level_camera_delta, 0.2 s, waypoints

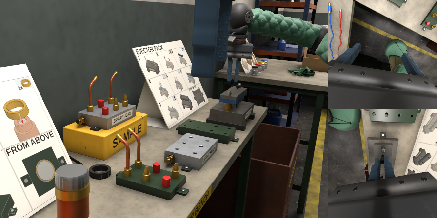R 251 228 1184, 0 100 0, -98 0 18, 12. L 56 51 382, 0 100 0, 27 0 96, 110. Camera 403, 1 28 96, 100 -4 0

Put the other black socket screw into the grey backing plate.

R501520509501500500488 L500500501
